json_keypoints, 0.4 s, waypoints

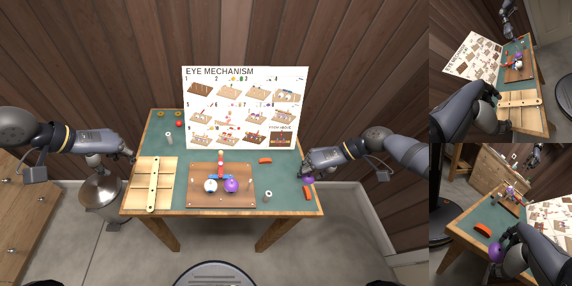R 445 -329 873, 0 10 -100, 0 100 10, 33, tips 15 13 125, 15 80 125, 6 43 74, -10 41 66, -21 39 59. L 388 251 1033, 0 0 -100, -50 87 0, 32, tips 15 -14 125, 15 -79 126, 6 -43 74, -10 -40 66, -22 -39 59. Base. Head 0 52. Camera 125 0 1471, 61 0 -79, 0 -100 0
{"right": {"points": [445.6, -340.2, 992.1, 445.4, -355.3, 870.1, 445.3, -302.4, 875.1], "thumb": [15.0, 13.4, 124.6], "index": [15.4, 79.9, 125.2], "middle": [6.4, 43.0, 73.7], "ring": [-9.7, 40.6, 65.9], "little": [-21.4, 39.5, 59.2]}, "left": {"points": [387.4, 251.1, 1153.1, 374.7, 273.7, 1033.0, 400.9, 228.4, 1033.1], "thumb": [15.0, -13.9, 124.8], "index": [14.9, -78.9, 125.6], "middle": [6.2, -43.5, 73.9], "ring": [-10.1, -40.4, 65.9], "little": [-21.6, -38.9, 59.3]}, "base": [0.0, 0.0, 0.000], "head": [0.001, 0.909]}

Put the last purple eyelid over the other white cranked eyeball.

{"right": {"points": [445.2, -350.0, 987.9, 445.1, -356.9, 865.2, 445.1, -304.6, 873.7], "thumb": [15.1, 12.6, 124.6], "index": [15.4, 80.6, 125.2], "middle": [6.4, 43.0, 73.2], "ring": [-9.7, 40.6, 66.1], "little": [-21.0, 39.5, 58.8]}, "left": {"points": [387.2, 251.2, 1153.2, 374.4, 274.1, 1033.1, 400.8, 228.2, 1033.2], "thumb": [15.1, -13.7, 124.8], "index": [15.0, -79.1, 125.6], "ring": [-10.2, -40.6, 65.8], "little": [-21.0, -39.1, 58.6]}, "head": [0.000, 0.907]}
